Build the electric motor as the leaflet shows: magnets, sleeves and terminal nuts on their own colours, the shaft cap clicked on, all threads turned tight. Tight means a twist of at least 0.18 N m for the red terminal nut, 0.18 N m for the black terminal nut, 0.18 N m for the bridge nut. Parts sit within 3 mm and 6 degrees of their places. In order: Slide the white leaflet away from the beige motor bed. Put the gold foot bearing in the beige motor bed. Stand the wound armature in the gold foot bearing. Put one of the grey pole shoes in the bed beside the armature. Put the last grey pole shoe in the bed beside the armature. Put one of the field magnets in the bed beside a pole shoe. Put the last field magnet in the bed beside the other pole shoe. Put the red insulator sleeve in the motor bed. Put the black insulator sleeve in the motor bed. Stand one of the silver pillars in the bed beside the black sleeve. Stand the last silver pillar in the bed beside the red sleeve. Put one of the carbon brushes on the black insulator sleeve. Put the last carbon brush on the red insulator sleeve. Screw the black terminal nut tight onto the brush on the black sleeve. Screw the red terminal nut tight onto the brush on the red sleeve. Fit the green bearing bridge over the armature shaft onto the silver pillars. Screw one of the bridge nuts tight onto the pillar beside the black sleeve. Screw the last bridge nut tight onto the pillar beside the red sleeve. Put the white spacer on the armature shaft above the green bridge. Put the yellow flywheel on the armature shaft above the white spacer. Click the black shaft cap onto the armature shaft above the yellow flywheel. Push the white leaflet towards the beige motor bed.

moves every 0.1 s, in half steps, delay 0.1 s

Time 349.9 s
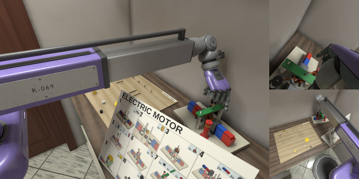C535 R580606378500600504536503407064t515491622i516603619m506537587r491531578l482532570e544554389

R406498543500486500500t500510500i500491502
R395498549500484502500t500510500i500492502
R383500557500482502500t500511500i500491502
R374500559500480502500t500509500i500492501
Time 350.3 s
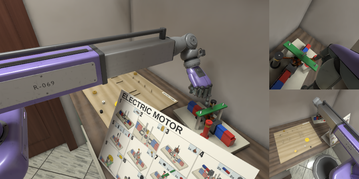C535 R563606386500600504544503410046t515504622i515591622m506537587r491531578l482532570e526554393

R372502561500480500500t500507500i500491501
R374502559500480500500t500506499i500490500
R374502559500480500500t500505500i500494500
R377502558500482502500t500505500
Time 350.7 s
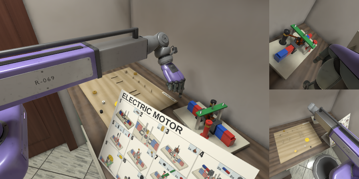C535 R539606398500600503556502417030t515514622i516580623m506537587r491531578l482532570e502555401

R377502558500482502500t500505500i500497500
R379504558500482502500t500499500i500493500m500499499
R379506558500480502500t500494500i499500500m500499500
R381508556500482502500t500498500i499500500
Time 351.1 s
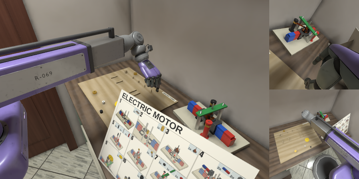C535 R516607409500600502566501425021t515519622i516574623m506537587r491531578l482532570e479555407

R383508557500482502500t500504500
R385510555500482502500t500505500
R385512555500482502500i500501500
R386514553500482502500t500502500i500501500
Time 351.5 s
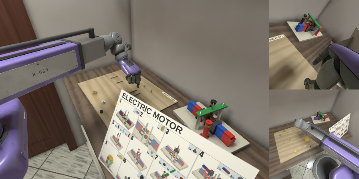C535 R493609420500600501574501433021t515519622i515574623m506536587r491531578l482532570e458557414

R388514554502482500500
R390516554502482500500
R392518553500484502500
R392522553500484502500
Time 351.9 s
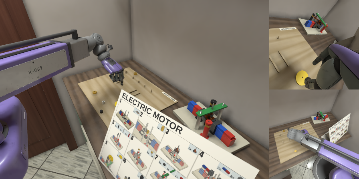C535 R472612431501600501582500442020t515521622i515575623m506536587r491531578l482532570e438559419

R396526551500484502500
R399530550500484502500
R403536548500484502500
R410546544502486500500
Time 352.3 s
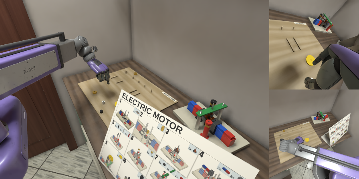C535 R452617441500600500587500451020t515521622i515575623m506536587r491531578l482532570e420564426

R419556539502488500500
R439558529500490502500
R462554517500494502500
R482538507
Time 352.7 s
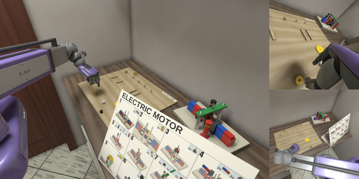C535 R436627448501600500591499459020t515521622i515575623m506536587r491531578l482532570e407572432

R496518501
hold
hold
R500516498
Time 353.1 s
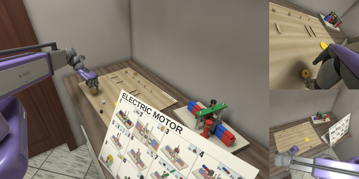C535 R434633449500600500592500460020t515521622i515575623m506536587r491531578l482532570e405577432

R502534498t500502500i500497500
R502544498t500505500i500494500
R502538500t500505500i500493500
R500524498t499505500i500493500
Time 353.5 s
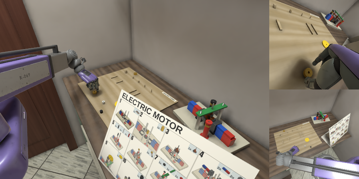C535 R434638449500600500592500460017t515522622i515572623m506536587r491531578l482532570e405581433

Rt500505499i501493499
Rt500505499i501494499
Rt500505500i500497500
Rt500503499i500499500m500500499
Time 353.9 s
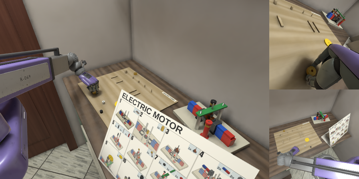C535 R434641449500600500592500460007t515528622i516564622m506536587r491531578l482532570e405584433

Rt501508498i501494499m500499497r500499497l501500498
Rt501512496i502488498m500498496r500499496l502499496
Ri502487497m500498496r500499496
Rt501513496i502485497m501498496r500499496l502499496
